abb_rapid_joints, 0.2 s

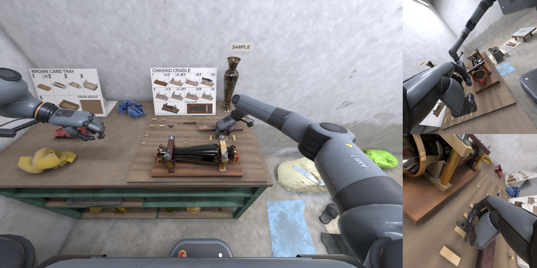R joints 68 37 -70 56 118 -65 -77, 647 -120 24, 1 0 -100, -10 100 0, 0, tips 17 36 107, 24 51 109, 6 44 69, -13 40 61. L joints 66 107 -74 97 159 -74 -88, 458 383 225, 3 -25 -97, -16 95 -26, 8, tips 18 -29 107, 25 -64 109, 6 -44 75, -13 -40 67. Torso joints 626. Base. Head 0 47. Camera 130 0 601, 68 0 -73, 0 -100 0
T_ROB_R: MoveAbsJ [67.5,37.4,-70.4,55.7,117.7,-65.4,-77.2], vmax, fine, tool0;
T_ROB_R: g_MoveTo 0.0;
T_ROB_R: Set_thumb [17.2,36.1,107.1];
T_ROB_R: Set_index [24.3,51.2,108.9];
T_ROB_R: Set_middle [5.6,44.1,68.7];
T_ROB_R: Set_ring [-13.2,40.1,60.5];
T_ROB_L: MoveAbsJ [66.0,107.2,-73.7,97.5,159.1,-73.6,-88.4], vmax, fine, tool0;
T_ROB_L: g_MoveTo 8.4;
T_ROB_L: Set_thumb [17.6,-28.8,107.1];
T_ROB_L: Set_index [25.5,-63.7,108.6];
T_ROB_L: Set_middle [5.6,-43.7,74.8];
T_ROB_L: Set_ring [-13.1,-40.2,66.7];
Set_torso [626.1];
Set_base [0.0,0.0,0.0];
Set_head [0.1,47.1];

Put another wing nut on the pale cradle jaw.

T_ROB_R: MoveAbsJ [68.1,38.7,-70.2,57.7,117.6,-65.7,-75.8], vmax, fine, tool0;
T_ROB_R: g_MoveTo 0.3;
T_ROB_R: Set_thumb [18.3,41.4,104.6];
T_ROB_R: Set_index [24.3,45.6,105.5];
T_ROB_R: Set_middle [5.6,44.1,66.1];
T_ROB_R: Set_ring [-13.2,40.6,58.4];
T_ROB_L: g_MoveTo 8.1;
T_ROB_L: Set_thumb [17.7,-28.7,107.2];
T_ROB_L: Set_index [25.6,-63.7,108.6];
T_ROB_L: Set_middle [5.6,-43.7,74.9];
T_ROB_L: Set_ring [-13.2,-40.3,66.2];
